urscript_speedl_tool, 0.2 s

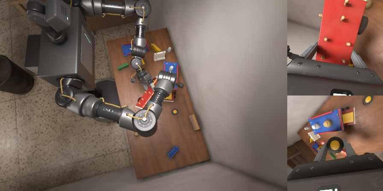R 142 990 340, 6 95 30, -8 30 -95, 50. L 52 1044 295, 48 50 -72, -43 85 31, 100. Camera 1310, 0 97 24, 100 0 0

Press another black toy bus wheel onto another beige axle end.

speedl(in_tool([-0.022, 0.003, 0.043, 0.00, 0.00, 0.00]), a=5) # right
rq_move(162) # right
speedl(in_tool([0.000, 0.000, 0.000, 0.00, 0.00, 0.00]), a=5) # left
rq_move(47) # left
